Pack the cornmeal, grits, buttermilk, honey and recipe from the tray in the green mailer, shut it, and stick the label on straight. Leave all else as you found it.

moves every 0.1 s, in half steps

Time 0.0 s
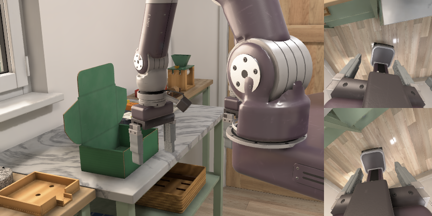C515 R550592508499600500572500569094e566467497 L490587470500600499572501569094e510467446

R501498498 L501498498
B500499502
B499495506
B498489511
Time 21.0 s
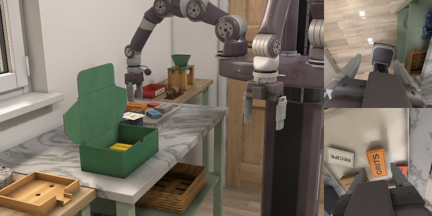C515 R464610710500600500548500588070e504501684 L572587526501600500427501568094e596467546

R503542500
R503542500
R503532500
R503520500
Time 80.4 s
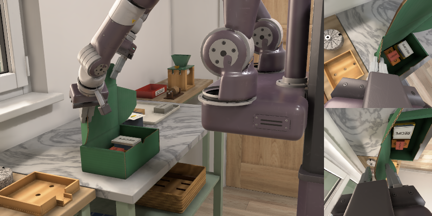C515 R449553570454585475585534460042e528461567 L441577522475581554591500542006e502483475

R482486430
R477488426500498497500
R477488423500498497500
R478488429497500498500
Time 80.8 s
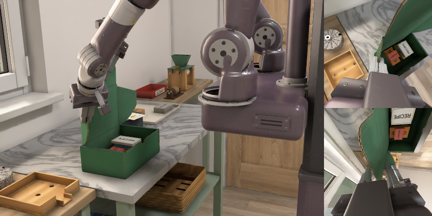C515 R444550554456586474586532460042e526461559 L441577522475581554591500542006e502483475

R485490447
R492494467498500499500
R497496483
R501498496
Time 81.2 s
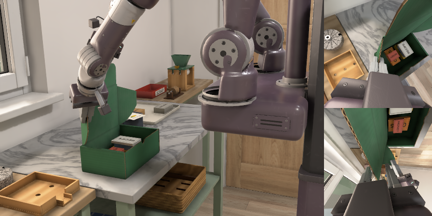C515 R442550547457586473586531460042e524461556 L440577522475581554591500542006e502483475

hold
hold
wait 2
R503498502
hold
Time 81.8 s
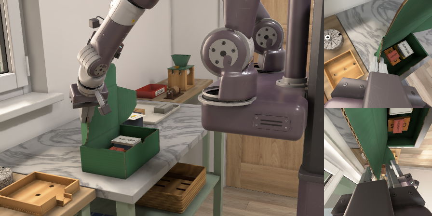C515 R442550547456586473586531460042e524461556 L440577522475581554591500542006e502483475

R502498501
hold
hold
R520500490502500504500
R537502480504500505500
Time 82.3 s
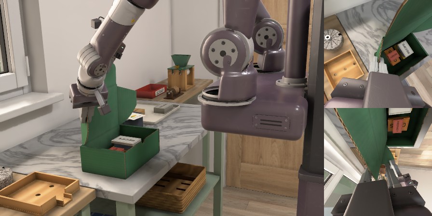C515 R444550546455585474586533460042e526460555 L440577522475581554591500542006e502483475

R544506477506500509500
R543514479507500515500
R539524481507500515500
R537532483507500515500
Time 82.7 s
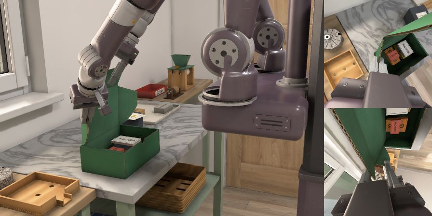C515 R452553542446581478581544461043e532457552 L441578522475580554591500541006e502483475

R534544488508500513500
R529550491508500513500
R522556494506500512500
R515556496506500512500
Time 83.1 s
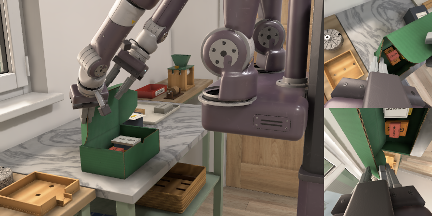C515 R456563540437576483576555464042e539466550 L441578522475580554591500541006e502483475

R510552500506500512500
R504544501506500509500e512552497
R504528501502500504500e498526499 Le500496500
R503508500
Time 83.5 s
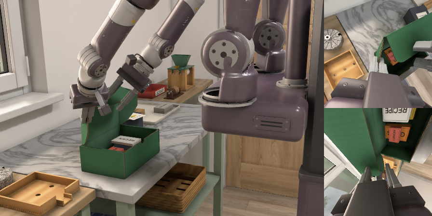C515 R457570540433573485572560466042e544478549 L440578522475581554591500541006e502483476

R503480500496500495500
R501458498494500488500
R494448501493500485500
R488446503492500484500 L503498500
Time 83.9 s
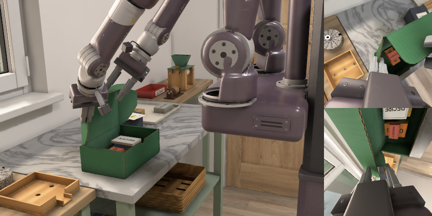C515 R457561540439577483577553464042e539467549 L440578522475581554591500542006e502483476

R484452505491500486500
R484460508492500487500
R491476506496500492500
hold
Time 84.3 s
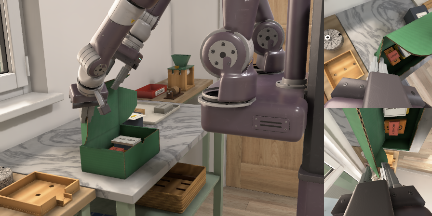C515 R454555541445581479581545462042e533457551 L440578522475581554591500541006e502482476

hold
hold
hold
hold
R512498521 L503498500500500500518
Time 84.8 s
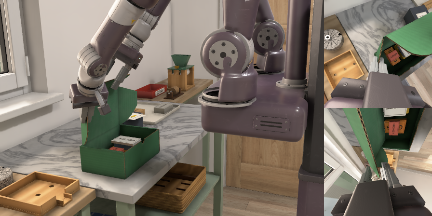C515 R454555541445581479581545462042e533457551 L440578522475581554591500542006e502483476

R523498544 L504496498
R530498557 L509478487e505476494
R533498564 L512460477500500500518e508460489
R533500564 L509456474500494493500e501454491
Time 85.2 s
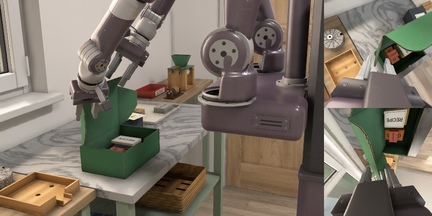C515 R459554553445581479581545462042e536455557 L442573520475581554591500542042e503478474

R533500564e519498529 L501462478503486485500e489456495
R531500562 L487474491506474475500
R533500564 L476484502506464465500
R532498565 L472488507507458460500
